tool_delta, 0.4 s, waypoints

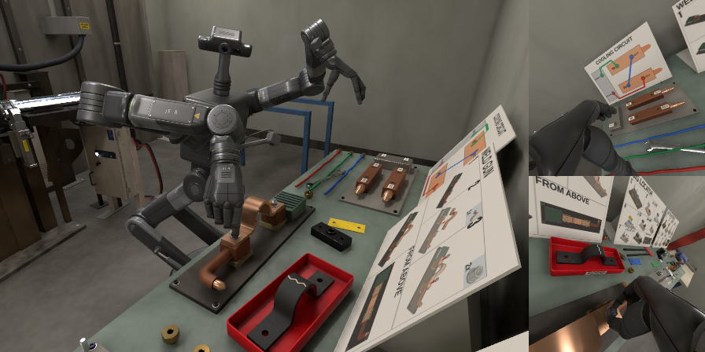R -59 357 532, 0 100 1, 7 1 -100, 4, tips 15 33 124, 16 60 125, 7 45 63, -10 42 56, -22 41 51. L 257 170 1019, 0 100 0, -96 0 28, 96, tips 15 12 123, 21 -106 124, 4 -106 125, -13 -107 122, -28 -104 102. Base. Camera 437, 0 40 92, 100 -1 0

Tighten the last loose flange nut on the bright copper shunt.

R500500501500501598496t502510497i501490497m500500500r500501499l500501500 L500499501 B500500500
